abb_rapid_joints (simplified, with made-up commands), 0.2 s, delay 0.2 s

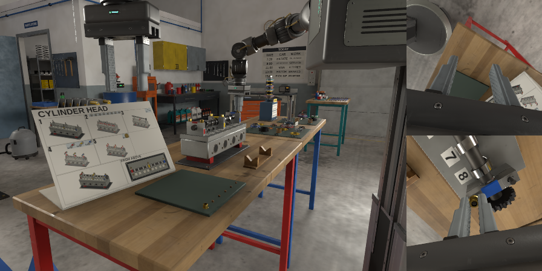R joints 101 76 -123 77 -69 7 -145, 403 -667 191, 0 0 -100, 83 -55 0, 13. L joints 119 40 -119 124 -71 13 -97, 447 280 335, 0 1 -100, 100 5 0, 48. Torso joints 936. Base. Camera 196 679 343, 27 -94 -21, -96 -28 0
T_ROB_R: MoveAbsJ [100.8,76.5,-122.6,77.4,-68.8,7.1,-145.0], v10, fine, tool0;
T_ROB_R: g_MoveTo 12.8;
T_ROB_L: MoveAbsJ [119.3,40.1,-118.8,123.7,-70.7,13.3,-96.8], v10, fine, tool0;
T_ROB_L: g_MoveTo 47.6;
Set_torso [935.5];
Set_base [0.0,0.0,0.0];

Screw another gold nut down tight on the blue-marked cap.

T_ROB_R: MoveAbsJ [99.5,76.5,-120.9,77.1,-69.3,6.7,-132.5], v40, fine, tool0;
T_ROB_R: g_MoveTo 0.0;
